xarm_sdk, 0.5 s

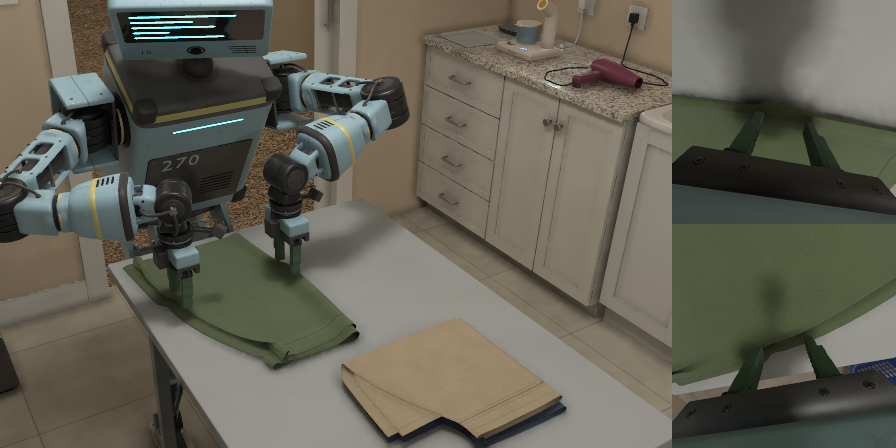R 462 -202 841, 0 -1 -100, 100 0 0, 56. L 465 40 844, 0 1 -100, 100 0 0, 56. Base. Camera 1734 -645 1723, -74 47 -48, 53 85 2
right.set_servo_cartesian([461.8, -201.8, 841.3, -179.9, 0.4, 90.0])
right.set_gripper_position(436)
left.set_servo_cartesian([464.8, 40.3, 843.7, -179.8, -0.3, 90.2])
left.set_gripper_position(434)
base.move(0.0, 0.0, 0.0)

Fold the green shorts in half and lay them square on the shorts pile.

right.set_servo_cartesian([461.8, -202.0, 817.8, -179.9, 0.5, 90.0])
left.set_servo_cartesian([464.7, 40.5, 820.8, -179.8, -0.3, 90.2])
